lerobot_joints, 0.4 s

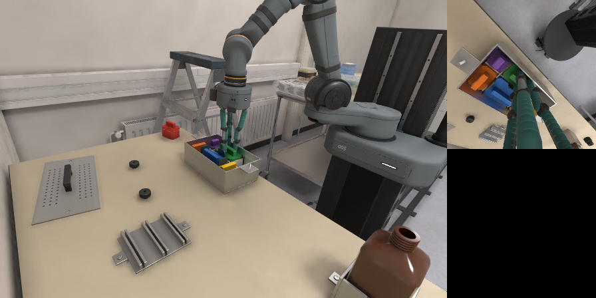R joints 44 -7 14 127 -11 45 43, 398 -273 69, 1 0 -100, -100 2 -1, 22. Torso joints 656. Base. Camera 876 233 409, -60 -66 -45, -76 64 7
{"j1.pos": 43.7, "j2.pos": -7.1, "j3.pos": 14.1, "j4.pos": 127.0, "j5.pos": -11.1, "j6.pos": 45.1, "j7.pos": 42.6, "grip.pos": 17, "t1.pos": 655.8, "forward.pos": 0.0, "left.pos": 0.0, "turn_left.pos": 0.0}

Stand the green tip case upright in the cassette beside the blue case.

{"j1.pos": 43.7, "j2.pos": -7.0, "j3.pos": 14.5, "j4.pos": 127.5, "j5.pos": -10.8, "j6.pos": 43.8, "j7.pos": 42.9, "grip.pos": 0, "t1.pos": 655.7, "forward.pos": 0.2, "left.pos": 0.0, "turn_left.pos": 0.0}
